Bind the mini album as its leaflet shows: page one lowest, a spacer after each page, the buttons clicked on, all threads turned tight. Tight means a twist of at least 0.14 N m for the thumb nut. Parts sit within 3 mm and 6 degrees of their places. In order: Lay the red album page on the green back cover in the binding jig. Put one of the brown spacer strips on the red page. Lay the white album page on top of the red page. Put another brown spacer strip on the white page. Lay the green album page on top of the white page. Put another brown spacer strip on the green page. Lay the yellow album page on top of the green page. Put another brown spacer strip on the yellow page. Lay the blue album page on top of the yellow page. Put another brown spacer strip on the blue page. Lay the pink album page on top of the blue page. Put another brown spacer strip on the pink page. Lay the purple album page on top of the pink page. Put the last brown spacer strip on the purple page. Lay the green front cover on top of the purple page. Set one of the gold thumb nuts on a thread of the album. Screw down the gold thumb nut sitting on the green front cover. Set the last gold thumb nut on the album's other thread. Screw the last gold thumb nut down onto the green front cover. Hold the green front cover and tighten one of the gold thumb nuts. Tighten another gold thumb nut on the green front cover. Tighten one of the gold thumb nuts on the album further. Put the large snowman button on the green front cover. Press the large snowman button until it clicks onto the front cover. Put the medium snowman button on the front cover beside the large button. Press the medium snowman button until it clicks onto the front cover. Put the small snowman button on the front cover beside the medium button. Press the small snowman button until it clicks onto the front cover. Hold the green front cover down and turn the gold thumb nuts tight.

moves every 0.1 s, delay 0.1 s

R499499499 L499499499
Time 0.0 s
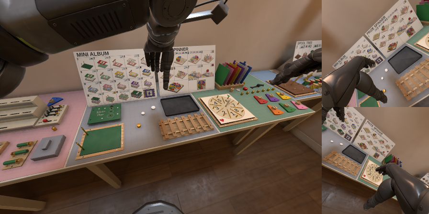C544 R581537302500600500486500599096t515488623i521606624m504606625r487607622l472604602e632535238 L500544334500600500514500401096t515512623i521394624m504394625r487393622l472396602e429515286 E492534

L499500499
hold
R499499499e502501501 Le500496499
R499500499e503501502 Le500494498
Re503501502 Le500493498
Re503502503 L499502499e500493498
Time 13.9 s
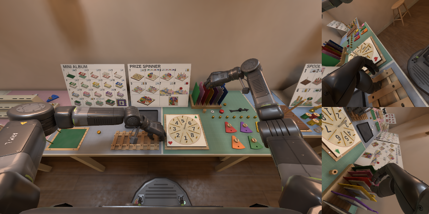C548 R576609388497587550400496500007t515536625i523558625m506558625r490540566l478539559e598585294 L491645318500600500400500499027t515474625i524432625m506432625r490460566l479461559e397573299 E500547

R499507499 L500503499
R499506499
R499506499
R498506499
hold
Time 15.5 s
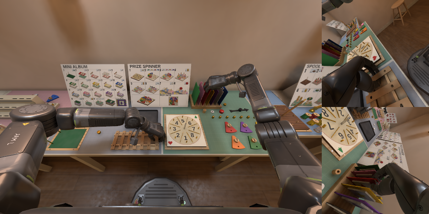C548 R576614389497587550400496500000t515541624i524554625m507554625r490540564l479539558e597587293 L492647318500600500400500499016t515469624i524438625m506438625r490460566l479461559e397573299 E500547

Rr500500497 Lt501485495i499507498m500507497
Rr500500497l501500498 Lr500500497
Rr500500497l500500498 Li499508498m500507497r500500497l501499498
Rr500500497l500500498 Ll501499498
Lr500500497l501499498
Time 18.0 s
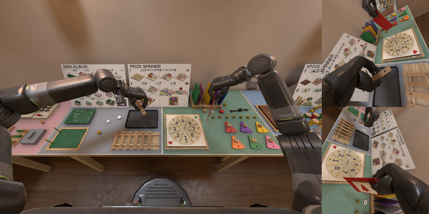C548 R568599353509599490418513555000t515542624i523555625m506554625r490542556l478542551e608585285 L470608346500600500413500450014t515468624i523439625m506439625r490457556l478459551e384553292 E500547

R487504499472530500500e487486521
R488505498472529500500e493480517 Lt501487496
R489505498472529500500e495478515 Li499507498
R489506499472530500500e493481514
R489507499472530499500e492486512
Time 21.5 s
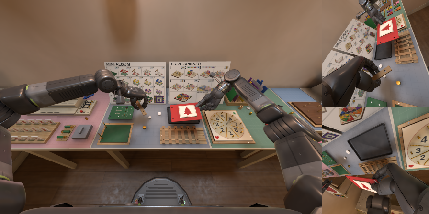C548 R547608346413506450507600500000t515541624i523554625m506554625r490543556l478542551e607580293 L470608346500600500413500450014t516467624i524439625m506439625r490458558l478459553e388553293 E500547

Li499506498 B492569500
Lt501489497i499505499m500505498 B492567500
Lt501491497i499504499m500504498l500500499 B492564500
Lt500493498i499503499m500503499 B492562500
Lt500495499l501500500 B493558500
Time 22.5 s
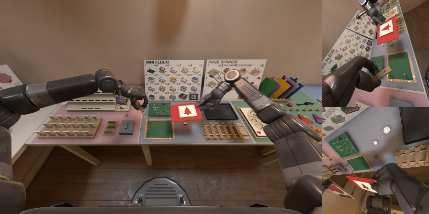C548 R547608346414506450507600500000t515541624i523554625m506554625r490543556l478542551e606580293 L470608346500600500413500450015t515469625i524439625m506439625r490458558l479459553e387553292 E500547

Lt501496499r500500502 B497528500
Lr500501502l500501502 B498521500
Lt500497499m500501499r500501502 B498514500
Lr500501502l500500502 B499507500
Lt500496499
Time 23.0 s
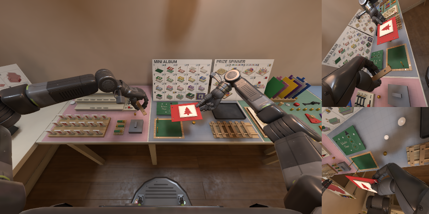C548 R547607346413506450507600500000t515541624i523554625m506554625r490543556l478542551e604580293 L471608346500600500413500450015t516469625i523438626m507439625r490459560l478460555e385553292 E500547

Lt500493498i500503499m499503499
Lt500491498i500505499m499504499r499499498l501500498
Lt500490497l501499498
Li499505498m500505498r500500497
Lt501492497i499504498r500499497l500499498
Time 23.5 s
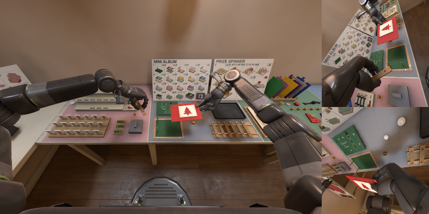C548 R546608346413506450507600500000t515541624i523554625m506554625r490543556l478542551e603580292 L470608346500600500413500450014t515468624i524439626m506439625r490458559l479459554e384553292 E500547

Lt501494499m500504499
Rm500493497 Lt501492498m500504499l500500498
Lt501488497i499506499m500506498
Lt501486496r500499499l500500499
R492505499 L500503504500504500500t501488497
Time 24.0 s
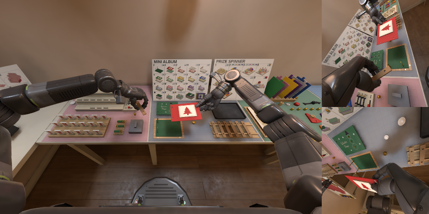C548 R546608346413506450507600500000t515541624i523554625m507554625r490543556l478542551e603580292 L470608346500600500413500450014t515468624i524439625m506439625r490458557l478459551e384553292 E500547

R479516499499500501500 L501509514500511500500t501491497i499505498m500505498
R470525499499500502500 L502514522500516500500t500493498i500504498m500503498
R468527499499500502500 L503516524500517499500t500495499i500502499m500503499r500500501l501500501
R471525499 L503516523500517499500t500495499m499502499r500501502l501500502
R476522498500500501500 L502515522501517500500t501492498i499503499m499504499
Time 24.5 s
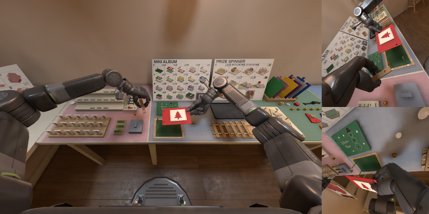C548 R534618346414503450504600498000t515541624i523554625m507554625r490543556l478542551e597586294 L471615356500600500404500472015t515469625i524439625m507439625r490457557l478459552e390559297 E500547

R482519498500501501500 L502515522501517501500
R487518498 L502515523501517500500r500500499l500500499
R491514499 L503512517501513500500m500503499
R497506499500500500500 L501505507501506500500
hold
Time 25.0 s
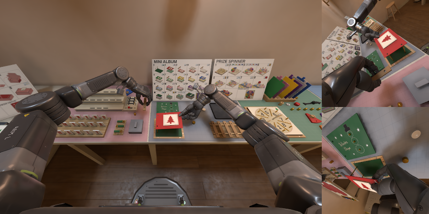C548 R526628346413502450503600498000t515541624i523554625m507554625r490543556l478542551e591592294 L473623366500600500400500500014t516468624i524439625m506439625r490458557l478459552e406567306 E500547

hold
R499498499
R499499500 Lt500493498
R499501500499499500500
R500502499
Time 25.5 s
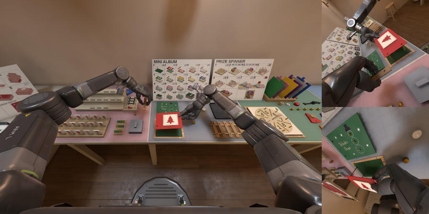C548 R526628346413502450503600498000t515541624i523554625m507554625r490543556l478542551e591592295 L472623367500600500400500500014t515468624i524439625m506439625r490458557l478459552e406567306 E500547

R500502499 L500499499
R500502498499499499500 Lt501492498m500504498
R500503498
R500504499500500500500
R499505499 Li500504499r499499499
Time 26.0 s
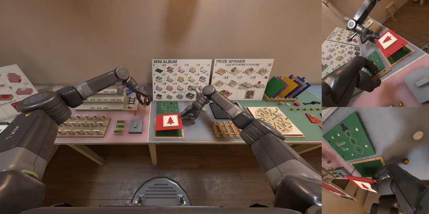C548 R526631346414502449504600497000t515541624i523554625m507554625r490543556l478542551e589592296 L473623367500600501400500500014t516468624i524439625m506439625r490458557l478459552e406567306 E500547

R499504499 Lt500491497
R500504499 Lt500490497
R500503499 Ll500500499
Li499505499m500505498
Lt501489497m500506498
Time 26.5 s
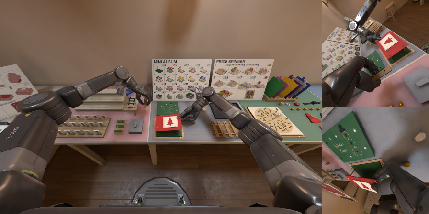C548 R526633346414502449504600497000t515541624i523554625m507554625r490543556l478542551e588593296 L473623367500600501400500500014t515468624i524439625m506439625r489457556l478459551e406567306 E500547

hold
Lt501490497
R500499499500500499500 Lt501491498i499504499m500505498
R500501499500500497500 Lt500492498m500504498
R499502499500500495500 Lt500493499
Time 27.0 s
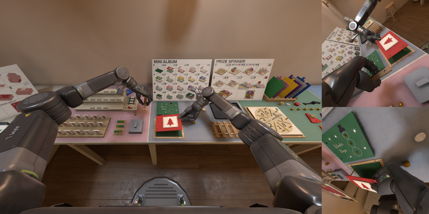C548 R526633346414503449505600497000t515541624i523554625m507554625r490543556l478542551e588593296 L473623367500600501400500500014t516468624i524439626m507439625r489457556l478459551e406567306 E500547

R499502499500500495500 Lt500494499i500503499m499503499l501500501
R499502499501500495500 Lr500501501
R499502499501500495500 Lt500495498i500502499m500502499r500501502l501500502
R499502499500500495500t502515495 Lt500496499i500501500r500501503l501501503
R498502499500500495500 Lt500497499m500501500r500501503
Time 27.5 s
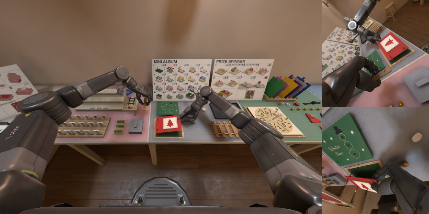C548 R526635346415511449515599497000t515541624i523554625m507554625r490543556l478542551e588592296 L473623367500600501400500500015t515469625i524439625m506439625r490458558l478459552e406567306 E500547

R498502499500500495500 Lt500495499m500502500r500501503l500501503
R498502499500500495500 Lt501494498i499503499m500503499r500500501l500500501
R498501499500500495500 Lt501494499
R498501499500500494500 Lt500496499
R498501499 Lt500495499
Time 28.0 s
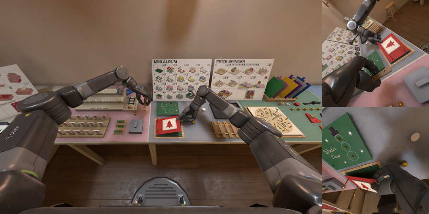C548 R525637346416519449524597497000t515541625i523554625m507554625r490543556l478542551e587591297 L473623367500600501400500500015t516469625i524439625m507439625r490458561l478460555e406567306 E500547

R499500499500500498500
hold
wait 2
Rt501508497i499496498m499496498
Rt501500500i500499500m500499500 Li500502499
Rt500499500i500501500m500501500 Lt501495499
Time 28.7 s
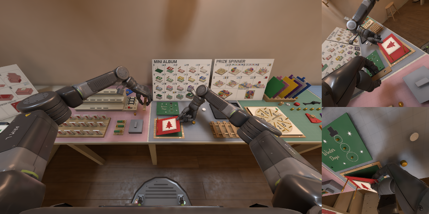C548 R524638346417522449527596497000t515541625i523554625m507554625r490543556l478542551e587590298 L473623367500600501400500500015t515469625i524439625m507439625r490458561l478460555e406567306 E500547

Rt500499500i500502500m500502500 Li500502500
Rt500499500i500503500m500503500 Lt501493498
Rt500498500i500503500m500503500 Li499503499
Rt500495500i500504500m500504500r500499502l500499503 Lt500494499r500500499
Rr500498506 Lt500496499
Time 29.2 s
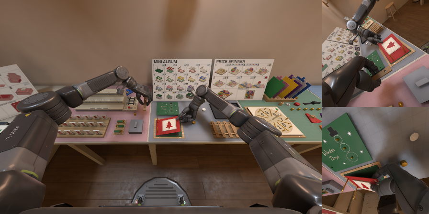C548 R524638346417522449527596497006t515537625i524558625m507558626r490543557l478541551e587590298 L473623367500600501400500500015t516468624i524439625m507439625r490458560l478460555e406567306 E500547

Rt500497499i500503500r500499505l501498506 Lt500495499
Ri500501500r500499503
Ri500499500r500500502l500500503 Lt500494498
Rr500500502l500500502
R500500499503499498500m499499499r500500502l500500502 Li500502500
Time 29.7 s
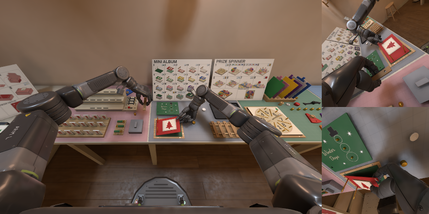C548 R524638346417522449527596497011t515534624i524560625m507560626r490541562l478540557e587590298 L473623367500600501400500500015t516469625i523439625m507439625r490458560l478460555e406567306 E500547

R499501498507499495500r500500502e507495499 Lt501491498i500503499m499504499l501500499
R499501497509499492500m500499500r500500502 Lt501489497i500505499m499505498r500499498l500499498
R499501497510499491500l500500501 Lr500499497
R498502498510499490500r500499501 Lt501491498l500499498
R499502498510499490500r500499501 Lt500492498r500499498
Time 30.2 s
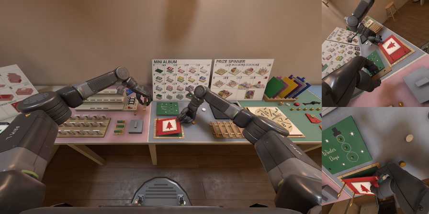C548 R524640346422541452541591512010t515534624i524559625m507559625r490541565l478539559e591588297 L473623367500600501400500500014t516468624i524439626m506439625r490457557l478459553e406567306 E500547

R499502498510498491500 Li499504499m500504499
R499502497511498491500 Lt500494498i499503499m500503499
R498502497511499491500 Lt500495499i499502499r500501501l501501501
R498502497510499491500 Lt500496499m500502499r500501503l501501502
R501501498507499493500 Lr500501503l501501503
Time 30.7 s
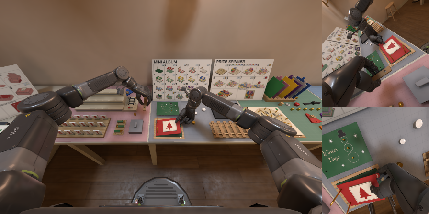C548 R524643345431561460553580529011t515534624i524560625m507559625r490540566l478539560e594587296 L473623367500600500400500500015t515469624i524439625m506439625r490458557l478459552e406567306 E500547

R507499501504500496500t500501500 Lt501494499
R511498502t500504499m500498499 Lt501493499m500503499l500500501
R512496502500500500500t501509498i499497499m499496498r500500498l501500498 Lt501492498i500503499l500500499
R512490502t501511497i499495499m499495498r500500497 Lt500493498r500500499
R513480503t500498501i500500501m500502501r500500501l501500500 Lt500495499
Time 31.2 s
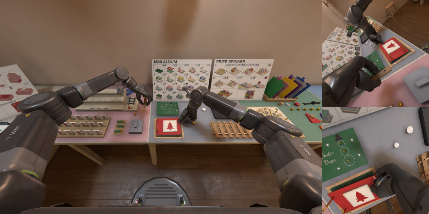C548 R529642346435566462557575533001t516540623i523557625m506556624r490540564l479539558e597585295 L473623367500600500400500500014t516468625i524439625m506439626r490458560l478460554e406567306 E500547

R513473502502497499500i501502501r500500502 L504499493500501500500t500496499i500502500m500503499r500501500
R512470500506491497500 L511499481r500501501l500500501e494498498
R510475498511483495500l500500501e512483499 L517500473t500496499m500502499r500501502e492497497
R506484494516476493500 L518500471499500500500t500497499r500500502l501500502e493498497
R503490492520472492500 L518500471r500500502l501501502e494498497
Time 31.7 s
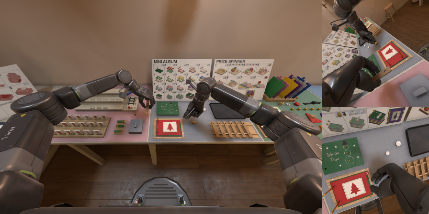C548 R535629346449576460551564557010t515535624i524559626m506559625r490540566l479539560e603577294 L479623357500600500400500501015t515469625i524439626m506439625r490459561l478460555e403566305 E500547

R502493492520470492500 L518501472500501500500r500500502
R501494491520470492500 L519501472m500501500l500500502
R501495491520471492500 L519501472499501500500r500500501l500500501
R502495490521471492500 L517502474
R502495489520471492500 L514505478m500502499
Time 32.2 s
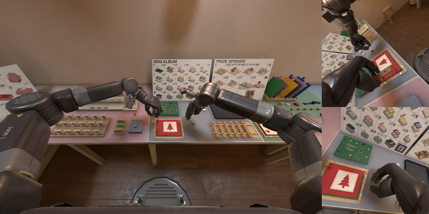C548 R538627343479594472519532593010t515535624i524559626m506559625r490540566l479539560e609574290 L488624344500600499400500502015t515469625i524439626m506439626r490459563l479460557e401565304 E500547

R502495489520470492500 L509509484
R502496489520470492500e517494481 L504513492
R502497491515478494500e513494485 L501511497
R500497495508490497500 L500505499
hold
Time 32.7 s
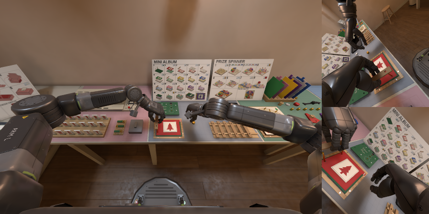C548 R540626339500600500474500597010t515535624i524559626m506559625r490540566l479539560e617572281 L492630339500600499400500502015t515469625i524439626m506439625r490459563l479461557e402568304 E500547

R499499499500500500500 L499499500
hold
R500499499 L500500500500500499500t501496499
L502502501501499498500
L503502501501498499500
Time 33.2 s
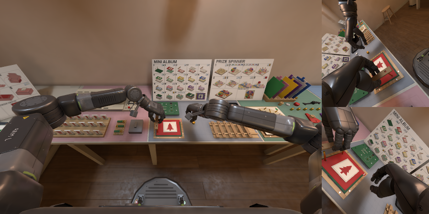C548 R540626339500600500474500597010t515535624i524559626m506559625r490540566l479539560e617572281 L492631339501600499400501502015t516469625i524439626m506439625r490459563l479461557e402569304 E500547

Li499502499
Lr500500499
Lt500495499l500500499
L499499499t500493498i500503499m500503499
L499500499t500491498i500504499m500504499r500499498l501499498
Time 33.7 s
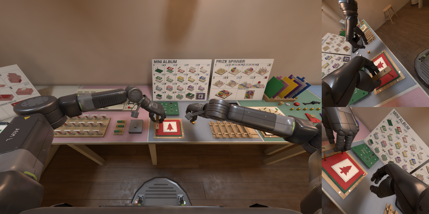C548 R540626339500600500474500597010t515535624i524559626m506559625r490540566l479539560e617572280 L493631340501600500400501500015t516469624i524439625m506439625r490459562l478461556e402569304 E500547

L500501499501501500500r500500497l501499498
L500502499t501492498i499504499r500500497l501499498
L500502499501501500500t501493498r500499498l500500498
L499503499t501495499i499503500l500500499
L499503498t500496499i499502499m499503498
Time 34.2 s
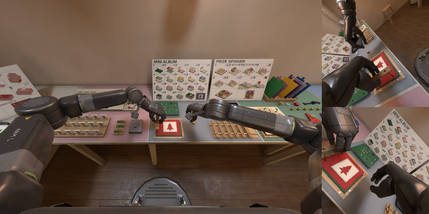C548 R540626339500600500474500597010t515535624i524559626m506559625r490540566l479539560e617572281 L493632340501600501400501502014t516468625i524439626m507439626r490458559l479460554e402570304 E500547

L499503498t500497499i500502499m499502499r500501502l500500501
L500503499l500500502
L500503499t500496499r500501503
L499502499t500491498i499503499m500503499r500500501
L499501499t500489497i499504499m500504498r499499498l500500499
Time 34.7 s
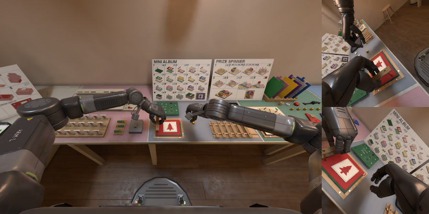C548 R540626339500600500474500597010t515535624i524559626m506559625r490540566l479539560e617572280 L493634339501600501400501502015t516469624i524439625m506439625r490459562l478460555e403571304 E500547

Ll500499498
Lt501491498r500500497
Lt501492498r500499497l501499498
hold
L499503499
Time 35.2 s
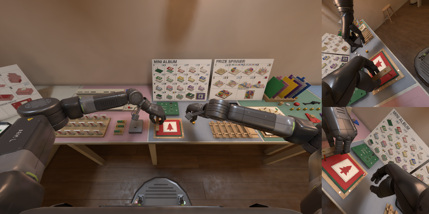C548 R540626339500600500474500597010t515535624i524559626m506559625r490540566l479539560e617572281 L493635339501600501400501502014t516468624i524439625m506439625r490458557l479458553e403571304 E500547

L499510499501501499500t500493498e501503500
L499514499m500503499
L499515500r500500501
L500515500500500499500i500503499l500501500
L500515499
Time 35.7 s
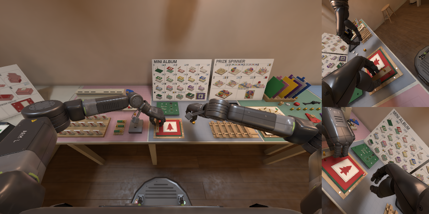C548 R540626339500600500474500597010t515535624i524559626m506559625r490540566l479539560e617572281 L492641340502600502400502503014t515468624i524439625m506439625r490458558l479458552e403573303 E500547

L499513499501501499500
L499508499
L499503499
L499503498
hold
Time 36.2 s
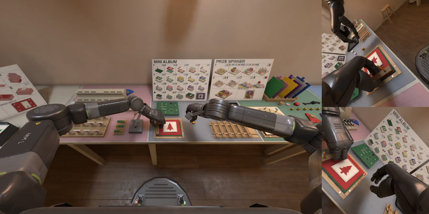C548 R540626339500600500474500597010t515535624i524559626m506559625r490540566l479539560e617572281 L493645340504600503400503504014t516468624i524439625m506439625r490458558l478459552e404577303 E500547

hold
R517493503503491498500t500501500i500499500m500499500 Lt500494499
R535486505506482496500 Lt500498500i500501500m500501500
R543483506508479495500 Lt500501500i500499500m500499500
R542483506508480495500 L499501498t500501500i500498500m500498500
R543484506508480495500 L499492499t500502500i500498500m500498500
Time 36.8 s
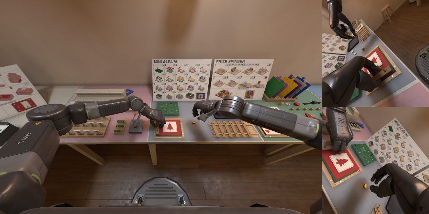C548 R554621342505599510451494587008t515536624i524558626m506558625r490540566l479539560e627564267 L493645340504600503400503504017t516470625i524438625m506438626r490458558l478459552e404577303 E500547

R542484506508479495500 L499481499t500502500i500497500m500497500
R542484506508479495500 L499473499t500504500i500496500m500495500r500501501l500500501
R542483506508479494500 L499471498i500496500r500500502l500501504e495483502
R542484505508479494500 L499472497r500500502l500501503e496483502
R542484506507479495500 L499473494r500500502e495485501
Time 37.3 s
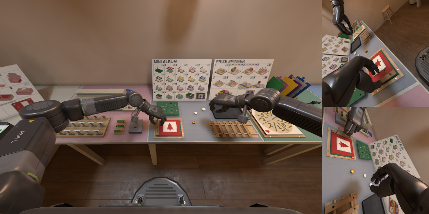C548 R575613346507597525424489564008t515536624i524558626m506558625r490540566l479539560e632558255 L493636340503600503400503504025t516473625i524433625m506433625r490458559l478460553e402572303 E500547

R542484506507478495500 L501474483499499500500i499500500r500500502l501500502e492485499
R541484506508478494500 L503474472499499501500r500503504
R541484506508479494500 L504474463499499501500r500502504
R541484505508479495500 L505475457499499501500l500500502
R541484506508479495500 L506476455499499501500r500500502
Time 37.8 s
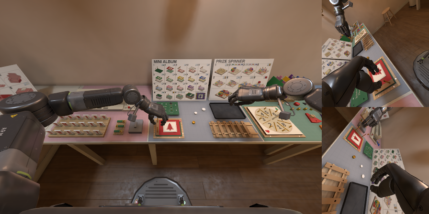C548 R599605350504591541404491528008t515536624i524558626m506558625r490540566l479539560e633557251 L494622328502600502400502502027t515474625i523433625m506432625r490460564l479460557e397563302 E500547

R539485506507480495500 L506477455499500501500l500500502e498482500
R524491504504488496500 L505477456499500502500
R507496501502496498500 L504478459499499502500
L502486473
hold
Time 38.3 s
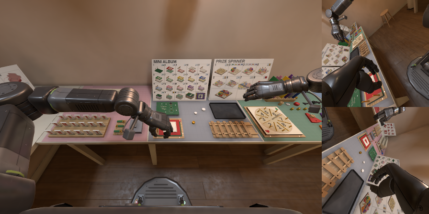C548 R614599353496586550400496501008t515536624i524558626m506558625r490540566l479539560e631558256 L497609305499600501400499501027t516474625i523433625m506432625r490460566l478460559e395554302 E500547

hold
hold
hold
R499499499
R499499499 L499499499
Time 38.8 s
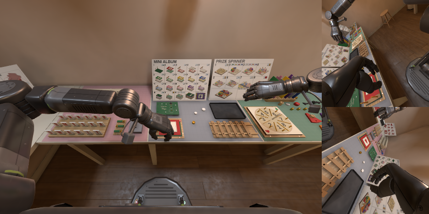C548 R614599353497586550400496501008t515536624i524558626m506558625r490540566l479539560e631558256 L497608303499600500400499501027t516474625i523433625m506432625r490460566l478460559e396554302 E500547

hold
R499499500
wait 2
R499499499
B500499500
B501494500
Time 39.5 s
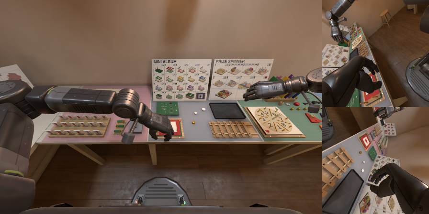C548 R614600353497586550400496501008t515536624i524558626m506558625r490540566l479539560e631558257 L497608303499600500400499501027t516474625i523433625m506432625r490460566l478460559e396554302 E500547

B503488500
B505482500
B506476500
B508470500
B509464500
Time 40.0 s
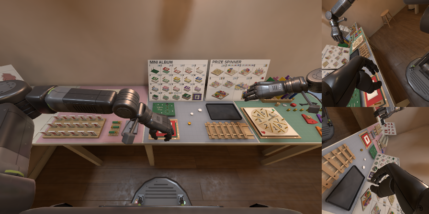C548 R615599353497586550400496501008t515536624i524558626m506558625r490540566l479539560e632558257 L498608303500600500400500501027t516474625i523433625m506432625r490460566l478460559e397554303 E500547

B510459499
B511454499
B513451500
B514447500
B514444500
